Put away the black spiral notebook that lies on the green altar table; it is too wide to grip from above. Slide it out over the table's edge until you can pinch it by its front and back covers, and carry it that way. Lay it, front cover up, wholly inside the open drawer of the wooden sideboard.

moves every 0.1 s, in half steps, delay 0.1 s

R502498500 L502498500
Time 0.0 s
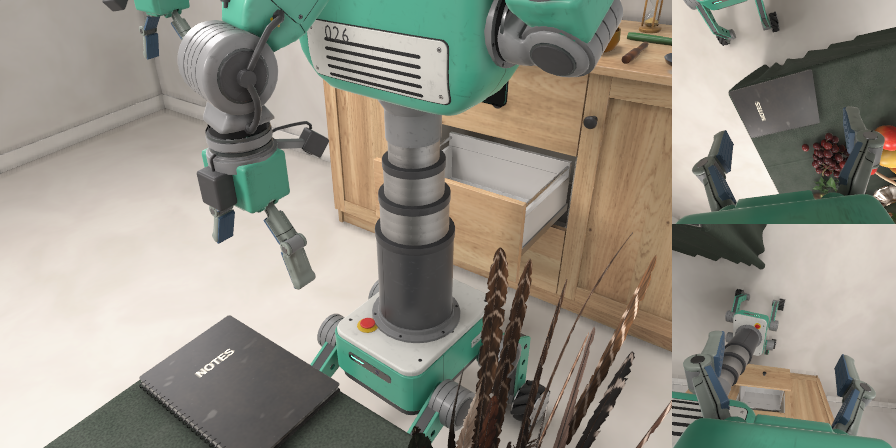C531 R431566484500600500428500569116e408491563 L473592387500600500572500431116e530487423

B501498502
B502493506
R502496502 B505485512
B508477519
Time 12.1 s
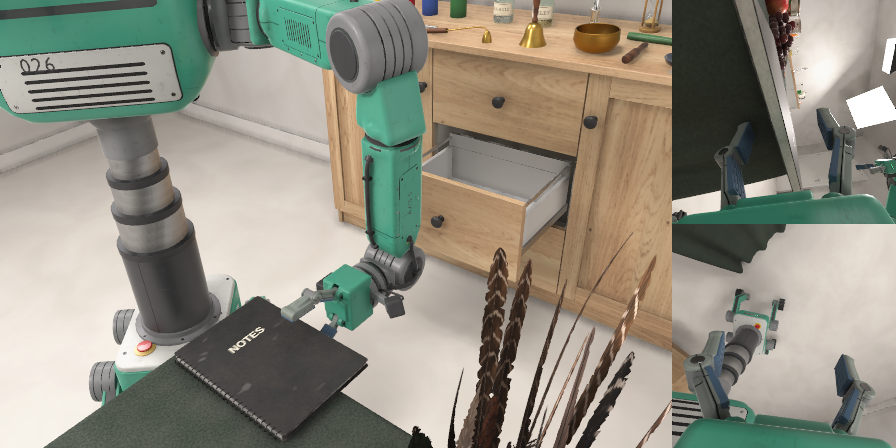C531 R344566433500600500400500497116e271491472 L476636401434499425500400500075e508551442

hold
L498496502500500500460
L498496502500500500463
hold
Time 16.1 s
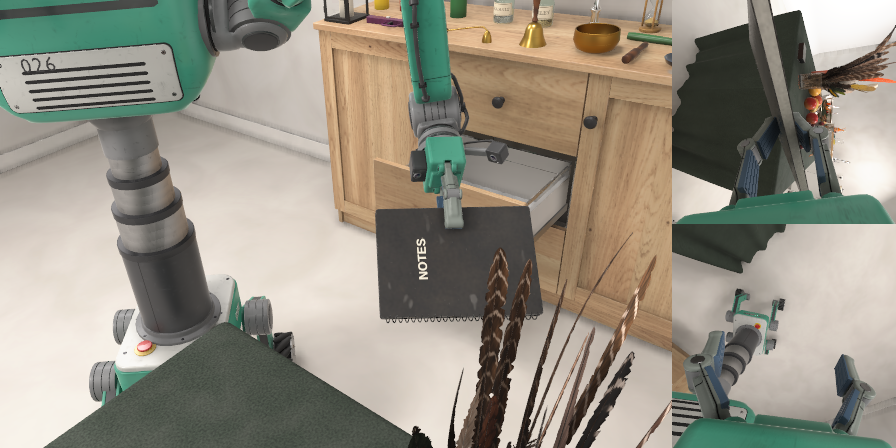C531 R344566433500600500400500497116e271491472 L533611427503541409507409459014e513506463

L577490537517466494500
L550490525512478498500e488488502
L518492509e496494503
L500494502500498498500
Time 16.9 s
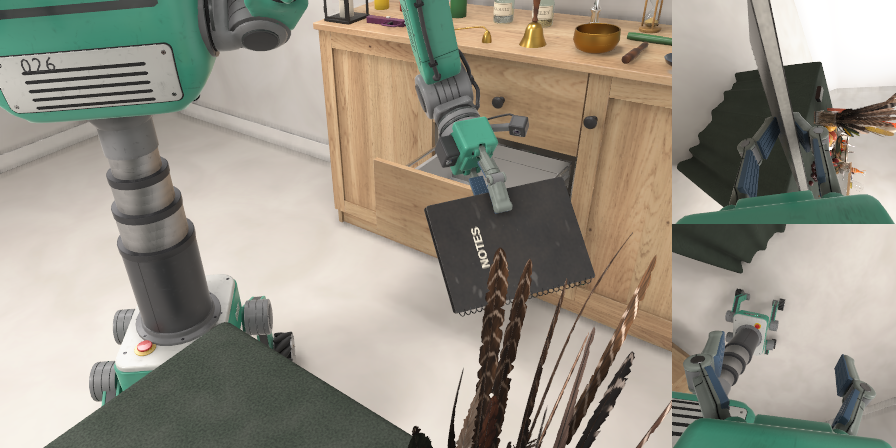C531 R344566433500600500400500497116e271491472 L548610433524552418515414451015e509502464

B487507514
B476513526
B467518537
B458523546
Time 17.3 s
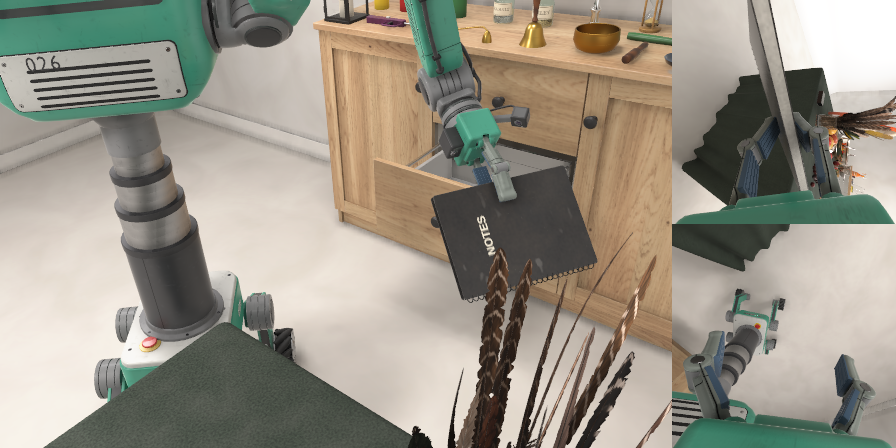C531 R351566437501600500400501492116e279491473 L555609448529552419517414451015e517502481

B450526554
B444529561
B440529566
B437530569
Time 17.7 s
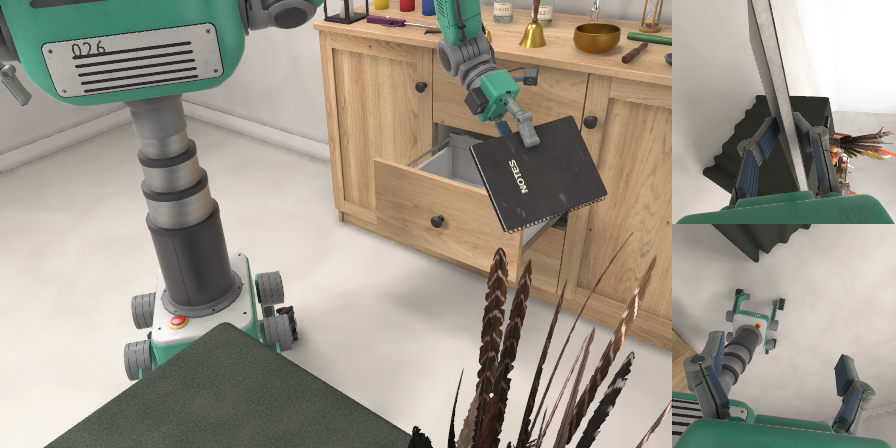C531 R373566451500600500402500478116e294491476 L573610490539552424524414454015e529502513

B437530569
B439530567
B443528563
B448526557
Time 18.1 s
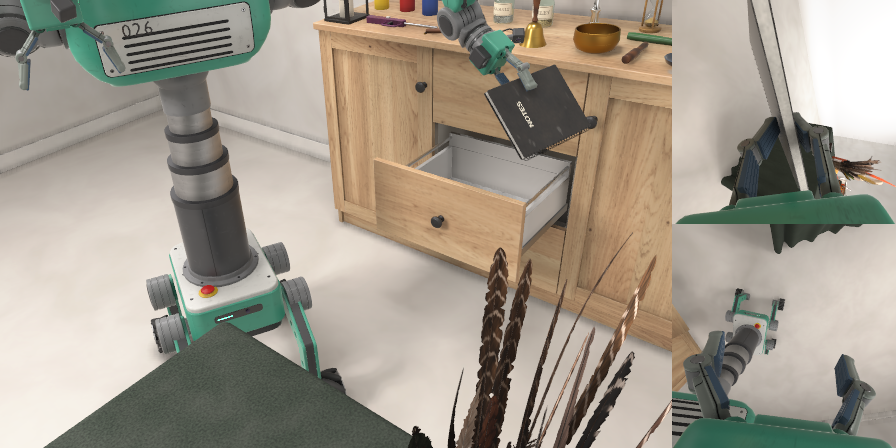C531 R401566480500600500410500457116e320491487 L588610561555552434534414461015e539502579

B456523549
B464519540
B474514530
B484509518
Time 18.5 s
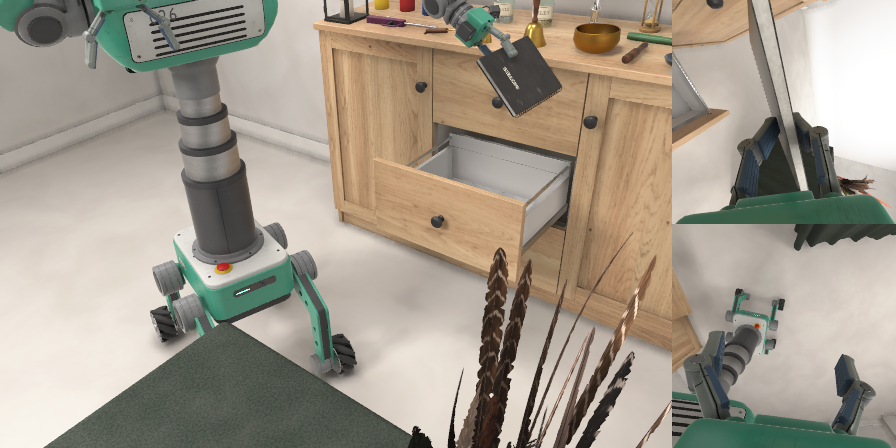C531 R413566498500600500415500447116e330491494 L589610602562552441538414465014e539502607

hold
hold
hold
hold
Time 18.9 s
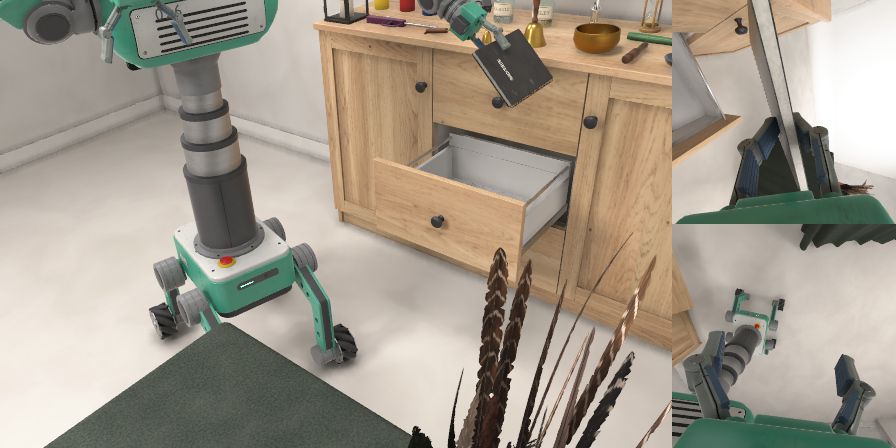C531 R416566502500600500417500444116e332491496 L588610611564552444539414466014e538502616

hold
hold
hold
hold
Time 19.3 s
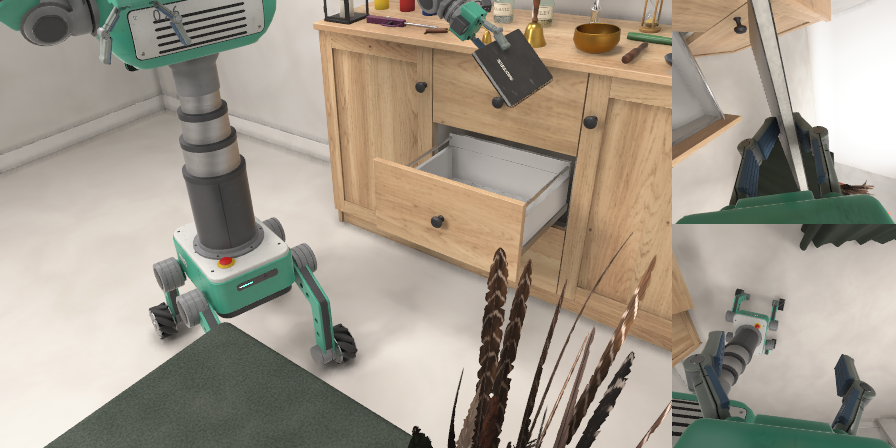C531 R416566502500600500417500444116e333491496 L588610611564552443539414466015e538502616

hold
L499538504500500500500
L501582506
L504608509500500502500
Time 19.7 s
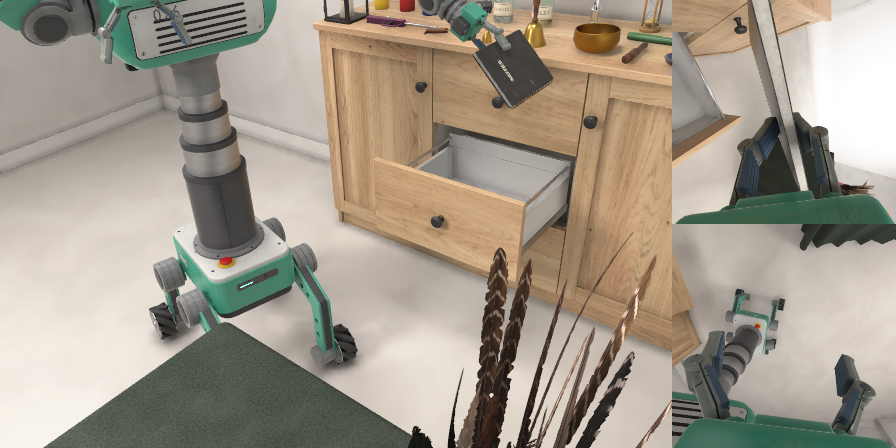C531 R416566502500600500417500444116e333491496 L588612611564552444539415466015e540505616

L504606509
L500602510502500502500e547596519
L500602508e539596523
L502602508502500502500
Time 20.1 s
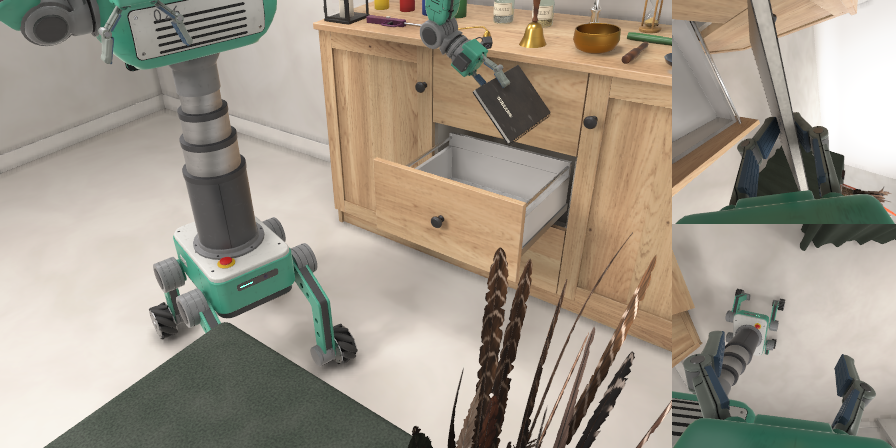C531 R416566502500600500417500444116e333491496 L590638613564553444540415465015e554530621

L502602508
L500600508502500502500
L500602510
L502602508502500502500
